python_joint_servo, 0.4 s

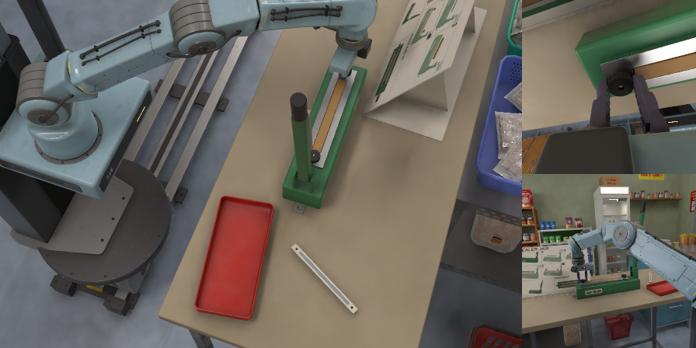R joints -22 57 16 48 -41 92 11, 661 321 92, 0 0 -100, -8 -100 0, 26. Torso joints 457. Base. Camera 823 -599 1329, -18 42 -89, 94 34 -3
arm.servo_j([-0.389, 0.987, 0.275, 0.836, -0.711, 1.604, 0.200])
arm.gripper.move(0.026)
torso.move(0.457)
base.move(0.000, 0.000, 0.000)

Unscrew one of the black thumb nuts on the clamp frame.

arm.servo_j([-0.311, 0.972, 0.458, 0.920, -0.853, 1.576, -0.574])
arm.gripper.move(0.021)
torso.move(0.458)
